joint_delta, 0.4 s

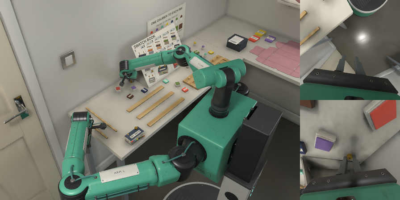R joints 93 20 -119 55 -101 75 -75, 809 -306 818, 20 -45 -87, 91 42 0, 17. L joints 99 59 -101 109 -87 85 -92, 553 320 910, 0 -1 -100, -64 77 0, 28. Torso joints 556. Base. Camera -232 839 2055, 45 -58 -68, -79 -61 0

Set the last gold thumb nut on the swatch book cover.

R508502502506502507499493 B500500500
